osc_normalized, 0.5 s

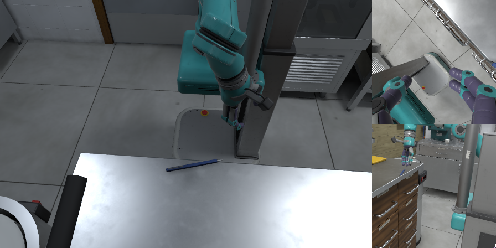R -21 469 1020, -34 -10 -94, 62 72 -30, 51, tips 0 -38 122, 10 27 123, -10 27 123. Camera 73 873 1509, 6 -60 -80, -100 -9 -2

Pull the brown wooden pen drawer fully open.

[0.543, -0.103, -0.216, -0.181, 0.209, -0.743, 0.47, 0.000, 0.052, -0.005, 0.000, -0.031, -0.006, 0.000, -0.031, -0.006]
